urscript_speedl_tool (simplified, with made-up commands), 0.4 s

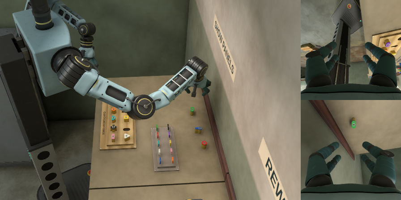R 211 1075 1219, 11 91 40, -97 0 25, 53, tips 19 -35 131, 19 35 131, -19 35 131, -19 -34 131. L -342 1121 1405, -11 90 -41, 97 0 -26, 64, tips 18 40 131, 19 -40 131, -19 -40 131, -19 40 131. Base. Camera 1255, 0 68 73, 100 1 0

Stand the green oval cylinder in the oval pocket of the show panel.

right: speedl(in_tool([0.000, 0.000, 0.000, 0.00, 0.00, 0.00]), a=5)
right: rq_move(133)
right: set_thumb([0.000, 0.000, 0.000])
right: set_index([0.000, 0.000, 0.000])
right: set_middle([0.000, 0.000, 0.000])
right: set_ring([0.000, 0.000, 0.000])
left: speedl(in_tool([0.001, 0.001, 0.000, 0.00, 0.00, 0.00]), a=5)
left: rq_move(107)
left: set_thumb([0.000, 0.000, 0.000])
left: set_index([0.000, 0.000, 0.000])
left: set_middle([0.000, 0.000, 0.000])
left: set_ring([0.000, 0.000, 0.000])
set_base([-0.006, -0.011, 0.110])
